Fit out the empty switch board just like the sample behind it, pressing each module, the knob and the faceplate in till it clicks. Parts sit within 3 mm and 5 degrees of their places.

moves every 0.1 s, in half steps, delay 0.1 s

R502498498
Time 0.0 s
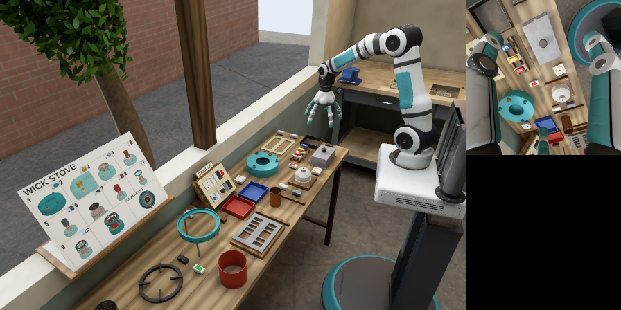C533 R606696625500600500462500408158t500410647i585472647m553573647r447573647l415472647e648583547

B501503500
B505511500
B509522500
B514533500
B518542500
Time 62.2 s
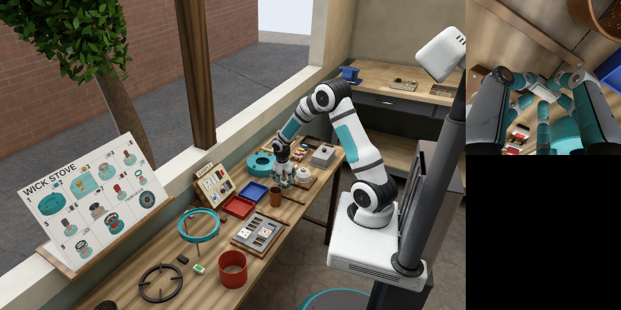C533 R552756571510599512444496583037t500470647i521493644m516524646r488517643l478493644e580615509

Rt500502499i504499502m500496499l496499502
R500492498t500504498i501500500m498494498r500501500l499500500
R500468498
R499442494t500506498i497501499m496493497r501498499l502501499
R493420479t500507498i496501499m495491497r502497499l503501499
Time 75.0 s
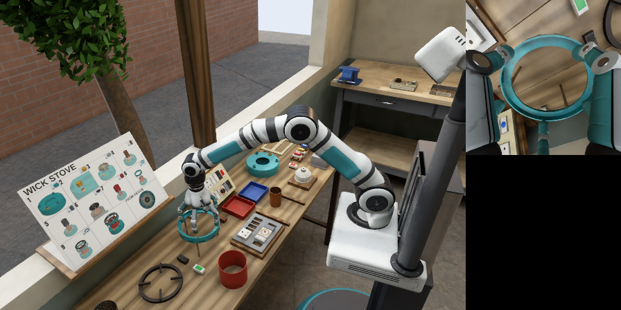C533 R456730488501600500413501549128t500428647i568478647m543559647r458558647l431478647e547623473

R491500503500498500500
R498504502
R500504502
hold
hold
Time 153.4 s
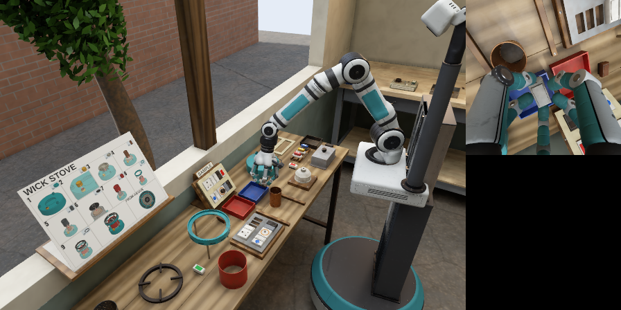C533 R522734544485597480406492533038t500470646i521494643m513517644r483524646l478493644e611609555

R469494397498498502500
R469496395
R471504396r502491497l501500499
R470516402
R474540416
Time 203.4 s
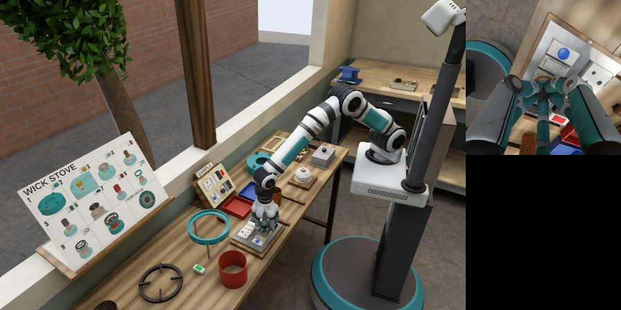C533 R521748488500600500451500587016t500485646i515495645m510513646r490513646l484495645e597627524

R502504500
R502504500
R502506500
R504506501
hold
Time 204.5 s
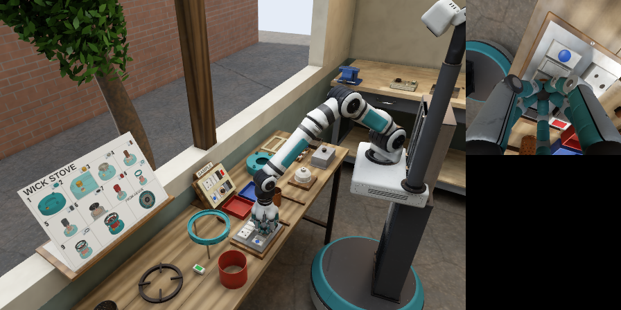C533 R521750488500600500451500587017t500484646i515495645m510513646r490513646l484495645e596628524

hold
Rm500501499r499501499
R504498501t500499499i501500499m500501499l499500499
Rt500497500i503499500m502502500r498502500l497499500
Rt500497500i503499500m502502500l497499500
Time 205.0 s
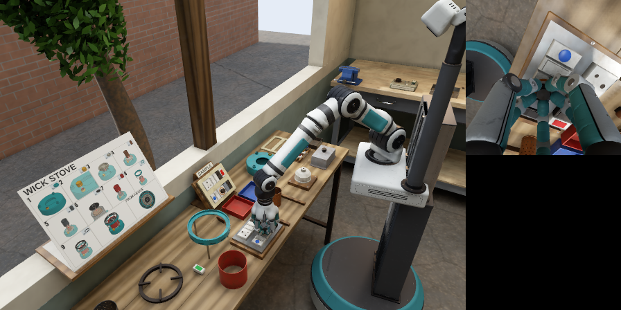C533 R521750488500600500451500587021t500482646i517494645m511515646r489515646l482494645e596628524

Rt500497500
Rt500498500r499501500
R502496500i502500501m501501501l499500501
R502488500r500501501
R502482500t500501501i500500501m500500501r501500501
R502480502t500504500i496501500m497497500r503497500l504501500
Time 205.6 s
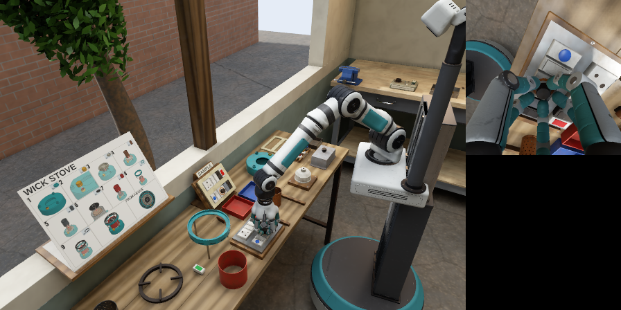C533 R521749488500600500451500587028t500478646i520494646m513518646r487517646l479493646e596627524

R502484502i496501500m497496500r503496500
R502490500t500505500i495501500m497496500r503496500l505502500
Rt500504500i496501500m497496500r503496500l505502500
Rt500504500i495501500m497495500r503495500l505502500
R504498503502500500500t500505500i495502500m497495500r503495500l505502500
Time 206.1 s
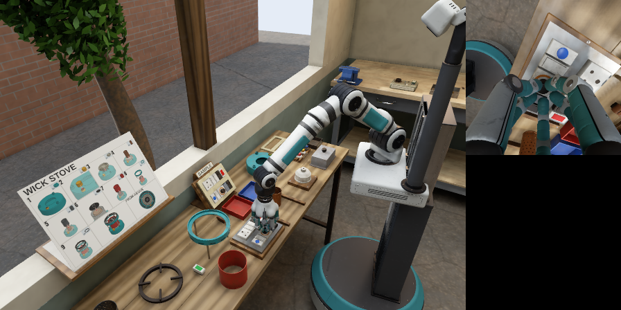C533 R521746488500600500451500587017t500484647i516495647m510514647r490513647l484495647e597626525

Rt500504500i495502500m497496500r503496500l505502500
Rt500502499i496501498m497496498r503497498l504501498
R502498500t500506497i491503495m494492495r506492495l509503495
R502500500t500501500i498501499m498498499r502498499l502501499
R502504500t500503499i495502498m497496497r503495497l505502498
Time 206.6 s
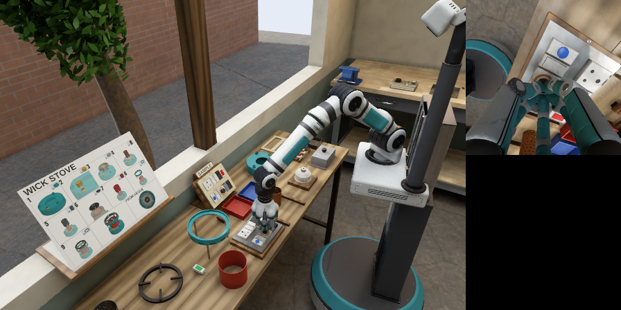C533 R521747488500600501451499587006t500489646i511496646m507509647r494509647l489496646e597626524

R502508500
R502512500m496495497
R504518501
R504524503
R504530503
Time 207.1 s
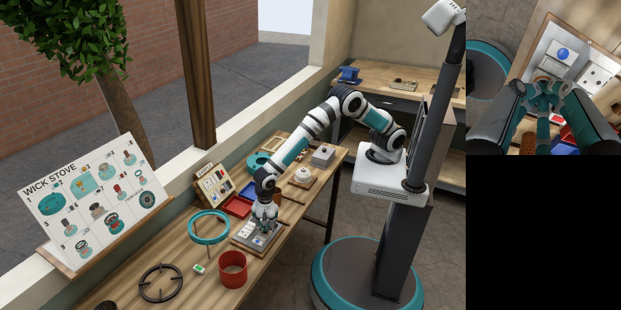C533 R521748488500600501451499587005t500489646i510496647m507509647r494508646l490496646e596627524

Rr503496498
R504530501r504496498
Rm497496498l504502498
hold
R504526501
R504504503t500501499i498502498m498498498r503498499l502502499
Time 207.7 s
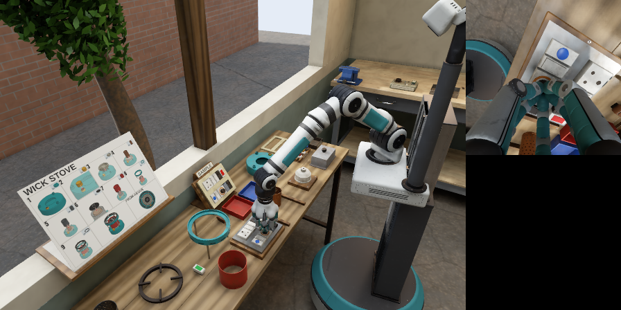C533 R521748488499600501451499587005t500489646i510496647m506508646r494508646l489496646e596628524

R503480505500500500500t500501500i501501500m501500500r501500500l499501500
R504456513t500502499i497501498m498497498r503498498l501501498
R508440528500498502500t500503498i495502497m497495497r504496497l503502497
R515446557t500501500i500500499m500499500r501499500l500501500
R520458587500496500500t500503498i496502497m497496497r504496497l503501498
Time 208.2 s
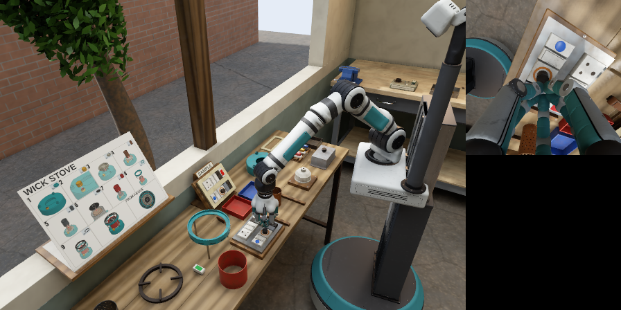C533 R521741491499600501450499587005t500489646i511496646m507509647r494508647l488496646e600623527

R521474605500494500500
R522486607500494500500t500503498i495502498l504501498
R524494608500494500500
R522496609500494500500r503496498
R522498609500494498500
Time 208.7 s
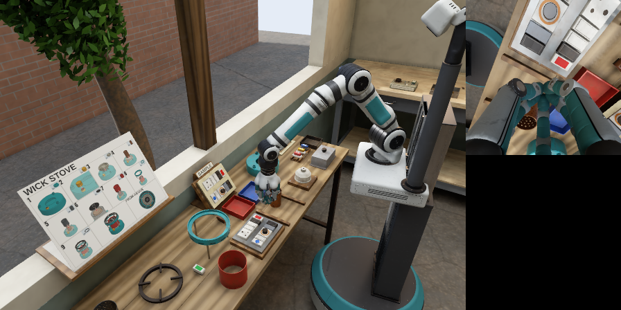C533 R526734515499600500447499585005t500490646i511496646m507508646r495508646l489496646e607613540

R522498609502494498500
R524498608502492500500
R524498608500492500500i496502498
R522498609500492500500
R522498609502492500500
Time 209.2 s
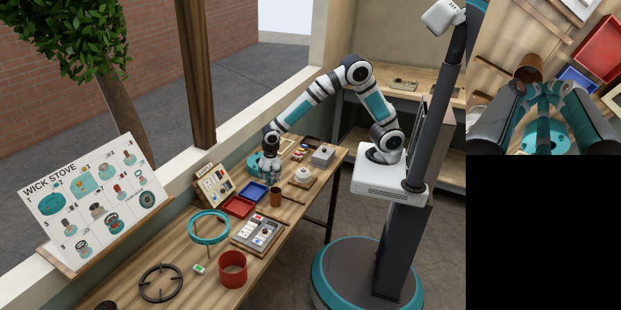C533 R532734548499600500440500580005t500489646i511496646m507509646r495508647l489496646e612608552

R524500610502492500500i497502498
R522498609502492500500
R522498609502492500500
R522498607500492500500
R522498607500492498500
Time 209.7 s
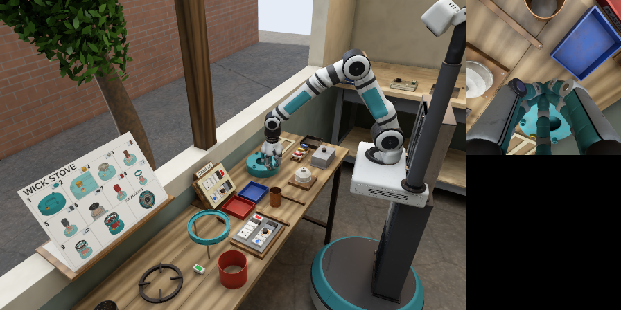C533 R536734575499600500435499576005t500489646i511497646m507509646r495508647l489496646e615607562

R524498610502492498500r502496497
R524498610502492500500
R522500609500492500500
R522498609500492500500
R522498609502492500500
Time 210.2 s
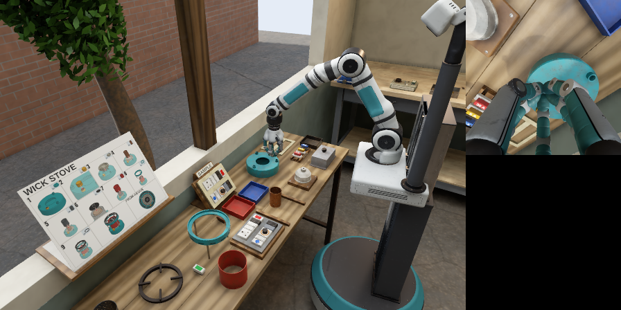C533 R542734605500600500429500571005t500489646i511497646m507509646r494508646l489496646e615609574

R522498607502494500500m496496498
R522500607502494500500
R524500608502492500500
R524498610502492500500
R522498609500494500500
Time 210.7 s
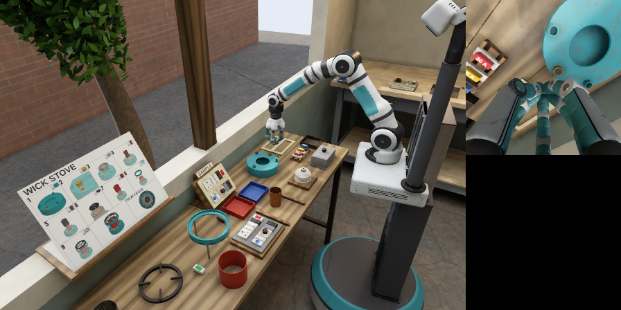C533 R548734638500600500424500565005t500489646i511497646m507508647r494508646l489496646e615614587

R521504607500494500500i498502498
R521514605502494500500
R522524601502494500500m497496497
R520544587
R515562567502496498500
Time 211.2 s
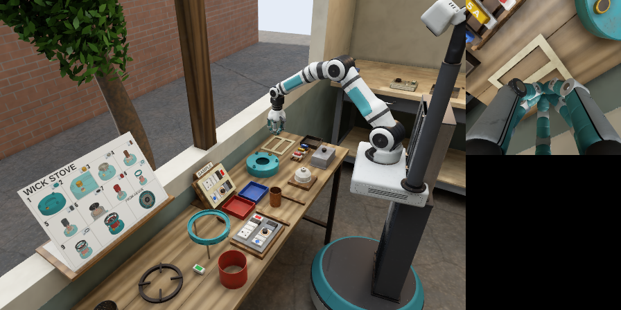C533 R553737668500600499420500560004t500489646i511496646m507508647r494508646l488496646e613625603

R509564540
R506552515502498500500l503501498
R502528500
hold
hold
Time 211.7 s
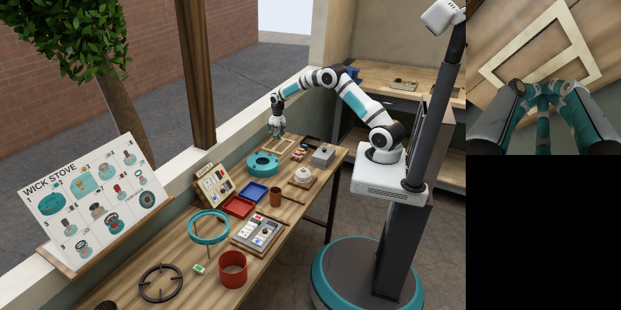C533 R555752678500600500418500558004t500489646i511496646m507508646r494507646l488496646e610636611

Rr502496497
hold
Rm498497498r502497498
R500498498
R499498496
Rr502496498
hold
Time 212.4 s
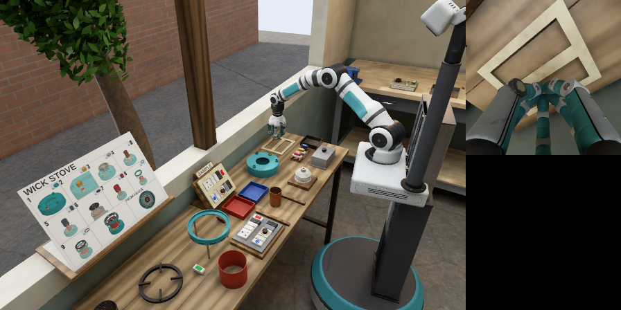C533 R555752678500600500419500558005t500490646i511497646m507508646r494508646l488496646e610636611

R502498500m497496497
hold
Rt500498501i503500501m499500500r499500500l497500501
Rt500482506i524493507m511516506r488516506l471491509
Rt500458509i568479505m529541508r473537508l433479505
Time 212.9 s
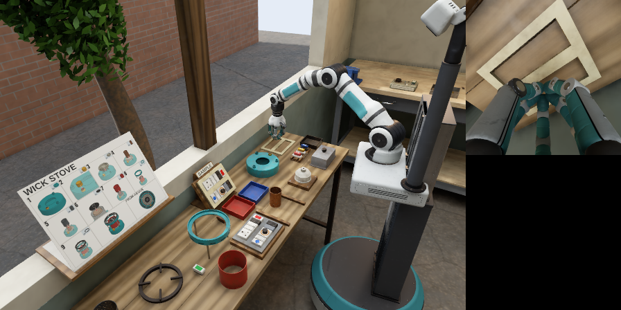C533 R555752678500600500419500558005t500489646i512496646m507509646r494508646l488496646e610636611

Rt500439504i585473491m538552503r462552504l415473489
Rt500447498i571477480m535548495r466548497l432478480
Rt500469495i539487480m522531492l459486478
Rt500480494i516494488m512516494r489516494l480493485
Rt500488496i507497494m505507497r494508496
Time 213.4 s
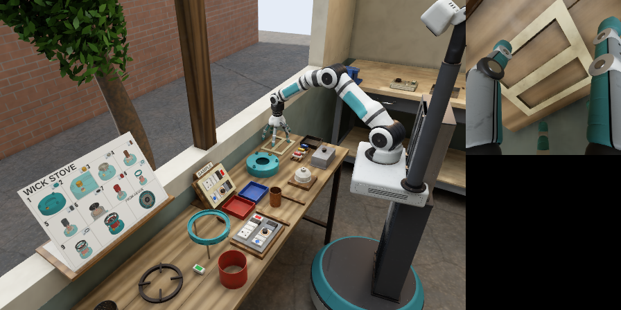C533 R555752678500600500419500558149t500420651i603467638m550569649r451567650l394466636e610636611

Rt500492497i504498496r497505497
Ri505498496l496499496
R505508495503500505500
R512522492506498511500i504498497
R511532494t500501500i504498497l497499497
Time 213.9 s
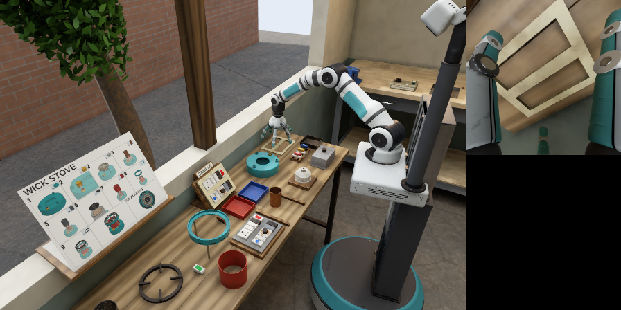C533 R555754677498600502418497558158t500409647i608465634m553573647r447573647l389464631e611635611

R505538497502500502500t500501500i504498496
R500532498i504499496
R498516500
R498508502498500500500i503499497
R498508502496500497500i503499498
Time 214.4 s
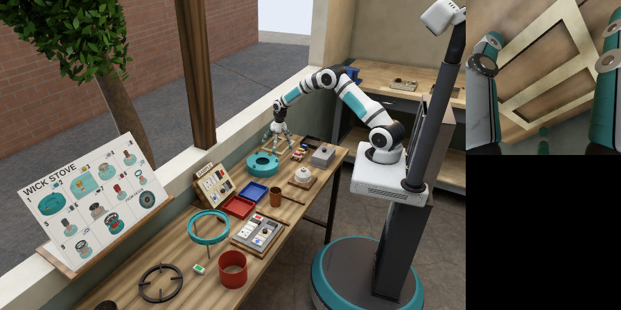C533 R556761677495600503418495557158t500410647i610464632m553573647r447573647l388464630e610637612

R498510502497500493500
R498514500497500493500
R500510500497500495500
hold
hold
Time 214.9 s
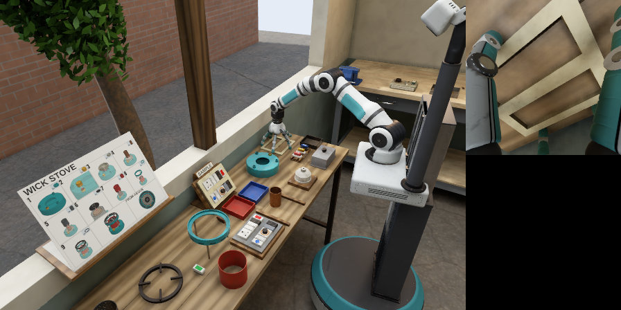C533 R555764678500600500418500558158t500409646i612464629m553573647r447573646l388464630e608642614

Rt500502500m499499500r501499500l499499499
Rt500505500m497496500r503496500
Rt500506500
Rm496496500r503495500
Rt500505502m497497502r503496502
Rt500510504i496501504m495493504r506492504l502501502
Rt500516505i494502505m492489505r509488505l506502505
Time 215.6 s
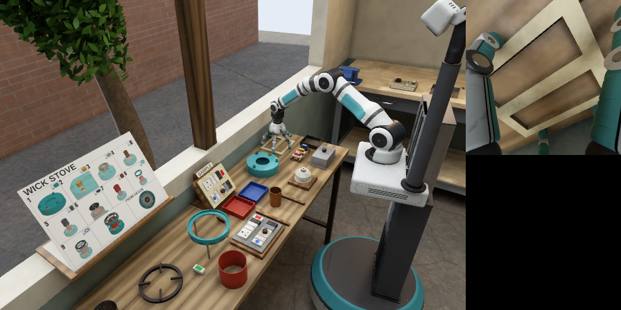C533 R555764678500600500418500558158t500411645i612463629m552571646r448572645l388463630e608642614

Ri494502505l507503506
Ri494502505l506502505
Ri494502505l506502505
Ri494502504l506502505
Ri494502504l506502504
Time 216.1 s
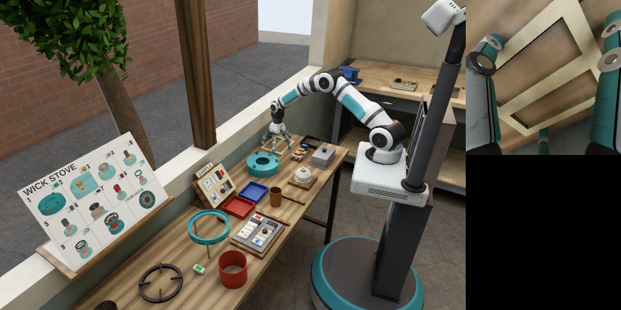C533 R555764678500600500418500558158t500413647i605466636m551570647r449571647l395466636e608642614

R503480496i494502504m493489503l503501502
R501448496i493502504r507488504l502500501
R497416483i493502504l503501502
R492404462
R486414437i495502503m495490503r507489503l503501502
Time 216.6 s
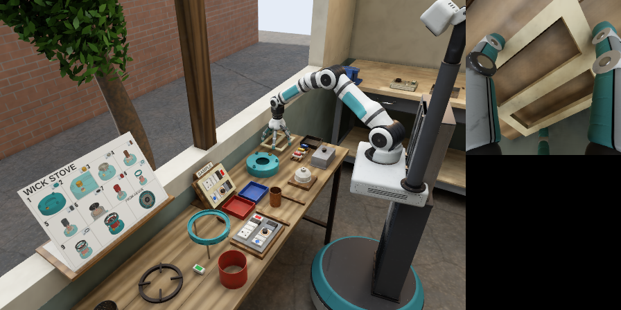C533 R555757677500600500418500558157t500413647i596469642m550570647r450570647l401468640e610636611

R481434418
R478456403
R475474396
R475486394i497501502
R475490394
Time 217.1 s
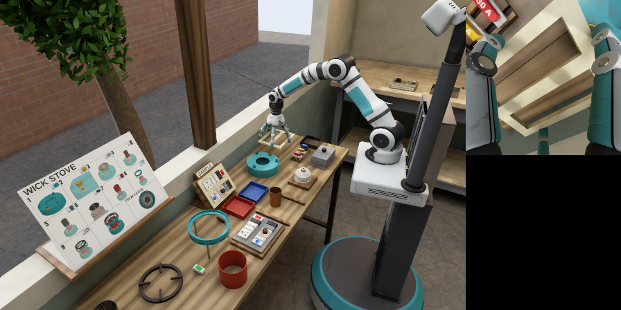C533 R549738654500600500418500558157t500413647i595469643m550570647r449570647l403468642e612620595

R475492394
R477492395i498501501m496490503r506489503
R477492395
R476492392
R475492394
